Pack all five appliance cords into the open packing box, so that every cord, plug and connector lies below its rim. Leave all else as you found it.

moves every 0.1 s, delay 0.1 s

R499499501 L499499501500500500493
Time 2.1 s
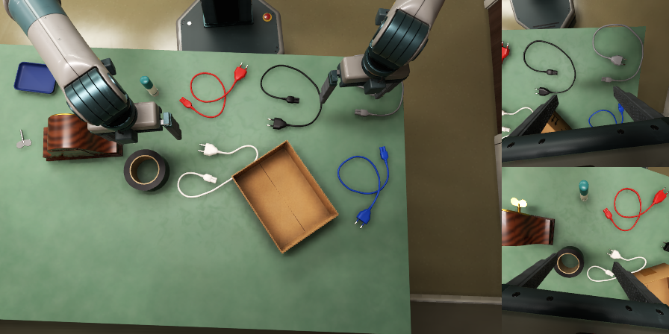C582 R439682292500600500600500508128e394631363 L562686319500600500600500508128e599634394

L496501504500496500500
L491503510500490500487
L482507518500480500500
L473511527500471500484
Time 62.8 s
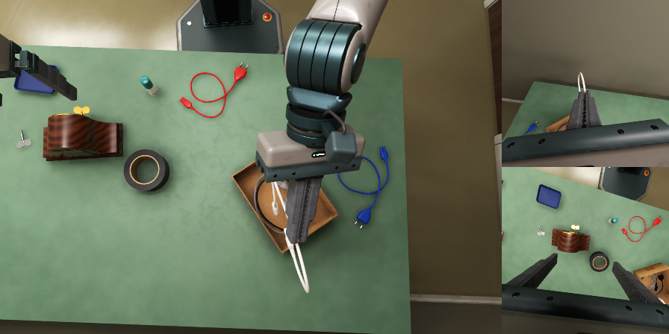C582 R400637301500600500600500508128e363587376 L517620237496565425404478485003e551595365

hold
hold
hold
hold
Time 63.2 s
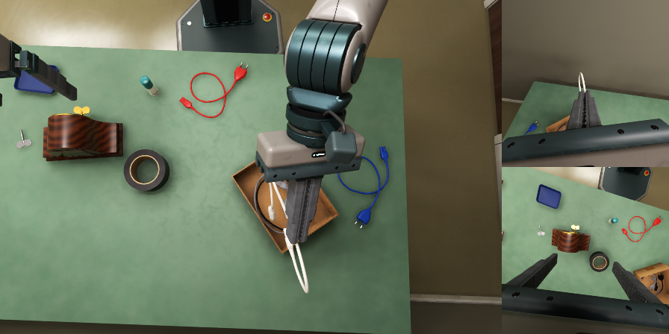C582 R400637301500600500600500508128e363587376 L517620237496565425404478485003e551595365

hold
hold
hold
hold
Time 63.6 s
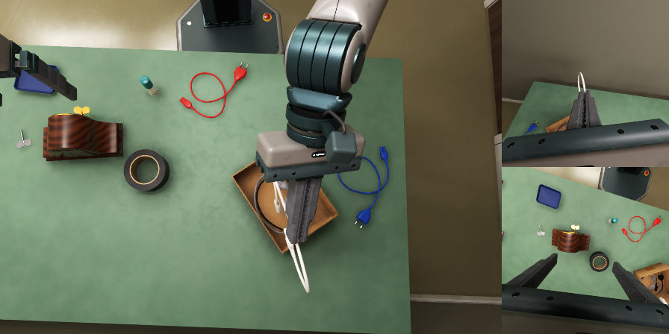C582 R400637301500600500600500508128e363587376 L517620237496566425404478485003e551595365

hold
hold
hold
hold
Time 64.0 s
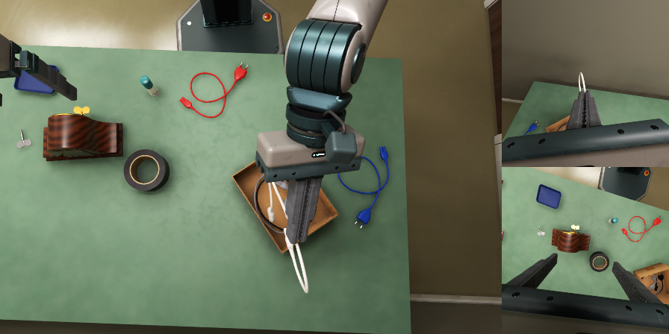C582 R400637301500600500600500508128e363587376 L517620237496565425404478485003e551595365

hold
hold
hold
hold
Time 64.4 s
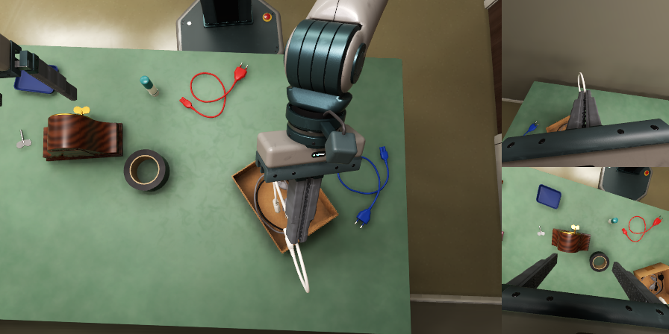C582 R400637301500600500600500508128e363587376 L517620237496565425404478485003e551595365

hold
hold
hold
hold
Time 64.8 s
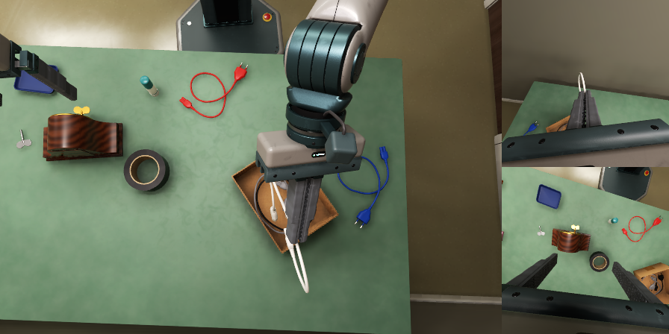C582 R400637301500600500600500508128e363587376 L517620237496565425404478485003e551595365

hold
hold
hold
hold
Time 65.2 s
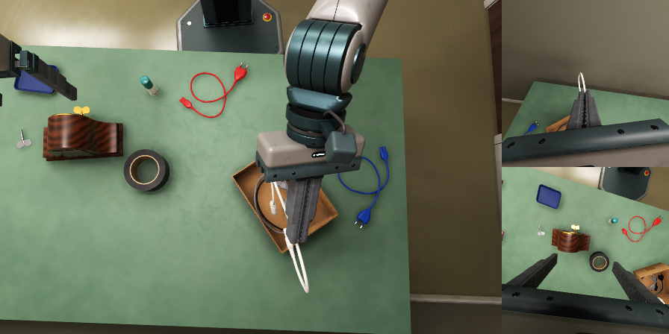C582 R400637301500600500600500508128e363587376 L517620237496565425404478485003e551595365

hold
hold
hold
hold
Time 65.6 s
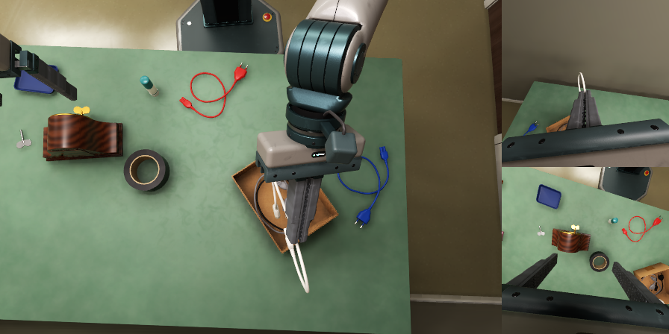C582 R400637301500600500600500508128e363587376 L517620237496565425404478485003e551595365

hold
hold
hold
hold
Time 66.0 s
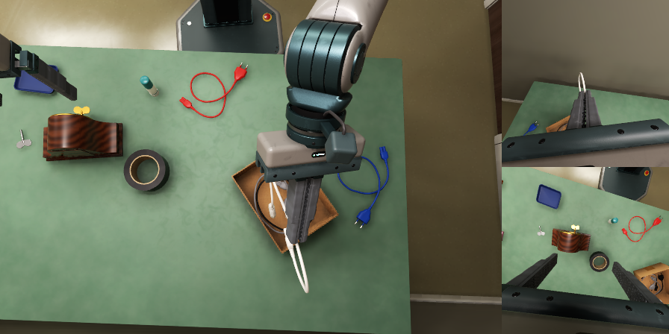C582 R400637301500600500600500508128e363587376 L517620237496565425404478485003e551595365

hold
hold
hold
hold
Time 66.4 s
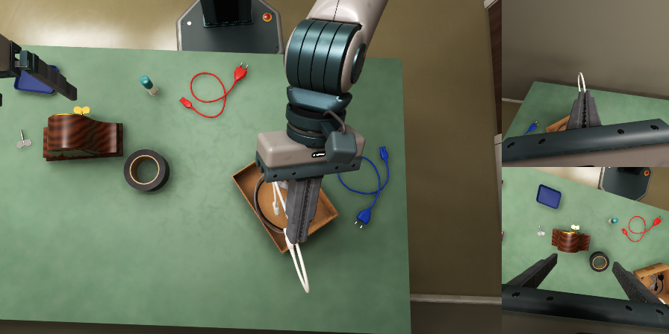C582 R400637301500600500600500508128e363587376 L517620237496565425404478485003e551595365

hold
hold
hold
hold
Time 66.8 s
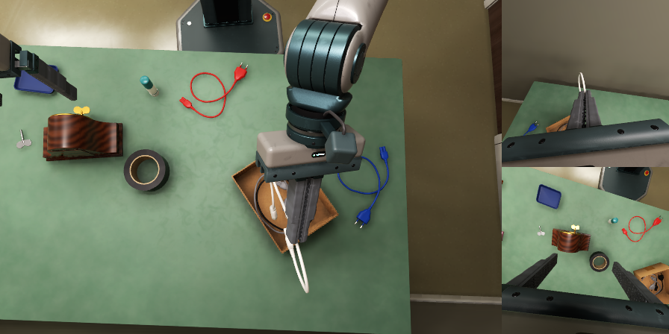C582 R400637301500600500600500508128e363587376 L517620237496565425404478485003e551595365

hold
hold
hold
hold
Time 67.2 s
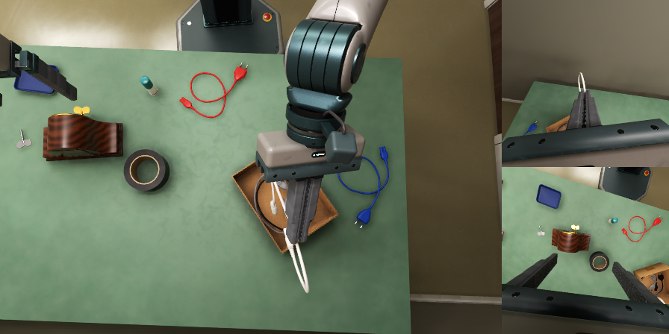C582 R400637301500600500600500508128e363587376 L517620237496565425404478485003e551595365

hold
hold
hold
hold
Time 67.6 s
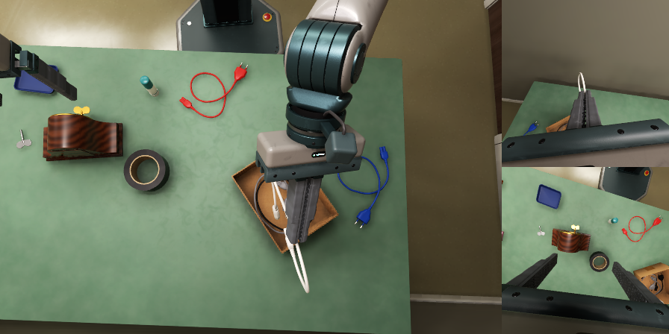C582 R400637301500600500600500508128e363587376 L517620237496565425404478485003e551595365

hold
hold
hold
hold
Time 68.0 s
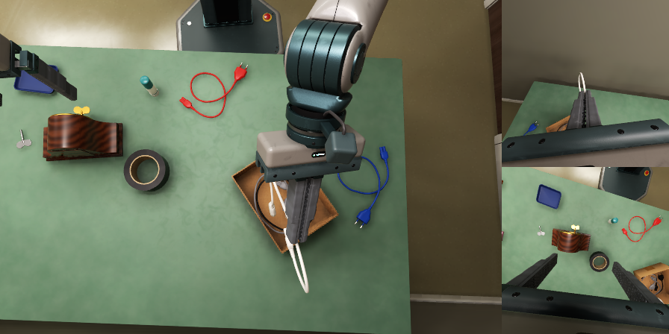C582 R400637301500600500600500508128e363587376 L517620237496565425404478485003e551595365

hold
hold
hold
hold
